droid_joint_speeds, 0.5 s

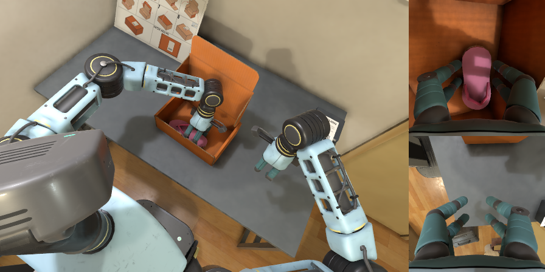R joints 90 59 -69 115 98 -108 62, 416 -233 961, 0 0 -100, 100 -9 0, 30, tips 19 -23 131, 19 23 131, -19 23 131, -19 -23 131. L joints 89 12 -101 74 104 -87 56, 455 18 789, -26 2 -97, -96 8 26, 52, tips 19 34 131, 19 -34 131, -19 -37 131, -19 38 131. Torso joints 584. Base. Camera 107 -132 1564, 42 14 -90, 51 -85 11

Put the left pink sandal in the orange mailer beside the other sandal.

[0.00, -0.01, 0.00, 0.00, 0.00, 0.00, 0.01, 0.73, 0.000, 0.000, 0.000, 0.000, 0.000, 0.000, 0.000, 0.000, 0.000, 0.000, 0.000, 0.000, 0.00, 0.01, 0.00, 0.01, 0.00, 0.00, 0.00, 0.47, 0.000, 0.004, 0.000, 0.000, -0.003, 0.000, 0.000, 0.003, 0.000, 0.000, -0.005, 0.000, 0.000, 0.000, 0.000, 0.000]
